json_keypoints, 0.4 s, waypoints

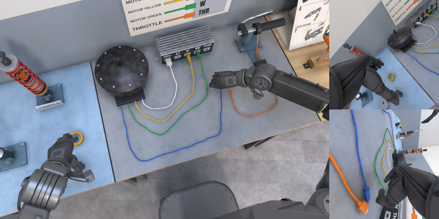R 573 -183 823, 60 1 -80, -1 100 0, 11, tips 15 23 91, 14 56 91, 5 37 62, -8 34 55, -18 33 50. L 392 346 1003, 0 0 -100, -100 0 0, 81, tips 13 10 103, 18 -89 104, 3 -90 105, -11 -90 102, -24 -88 86. Base. Camera 215 116 1678, 33 -7 -94, -28 -96 -3
{"right": {"points": [500.5, -183.8, 918.9, 573.0, -198.2, 823.0, 572.6, -167.2, 823.1], "thumb": [14.6, 22.5, 90.6], "index": [14.5, 55.9, 91.3], "middle": [5.1, 36.5, 62.3], "ring": [-7.9, 33.9, 55.1], "little": [-18.1, 32.7, 49.8]}, "left": {"points": [392.0, 346.1, 1123.3, 341.4, 346.1, 1003.4, 442.0, 346.2, 1003.2], "thumb": [12.6, 10.3, 103.3], "index": [17.7, -89.1, 104.2], "middle": [3.4, -89.6, 105.2], "ring": [-10.5, -90.1, 102.1], "little": [-23.7, -87.9, 85.7]}, "base": [0.0, 0.0, 0.000]}

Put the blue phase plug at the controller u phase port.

{"right": {"points": [495.8, -173.6, 897.1, 559.1, -210.7, 800.8, 568.7, -181.3, 800.8], "thumb": [14.6, 22.3, 90.6], "index": [14.8, 56.5, 91.4], "middle": [4.8, 36.2, 61.7], "ring": [-7.9, 34.0, 55.1], "little": [-18.0, 32.7, 49.8]}, "left": {"points": [392.2, 346.3, 1123.1, 341.6, 346.2, 1003.3, 442.2, 346.2, 1003.0]}, "base": [0.1, 0.0, 0.000]}
